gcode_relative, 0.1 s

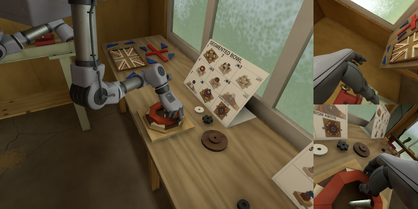R 228 -403 841, 0 0 -100, -24 -97 0, 27, tips 15 26 124, 22 68 125, 5 68 125, -12 43 56, -28 40 51. L 398 338 1003, 37 52 -77, -87 -11 -48, 96, tips 15 12 123, 26 -105 124, 5 -106 125, -16 -106 122, -40 -102 103. Base. Camera -364 -681 1461, 65 41 -64, 53 -85 -1

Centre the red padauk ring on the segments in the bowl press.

T1 G91 G1 X0.0 Y0.0 Z0.7 A0.0 B0.0 C0.0 S26.4
T1 M100 (index) 0.1 1.0 0.2
T1 M100 (middle) 0.0 1.0 0.2
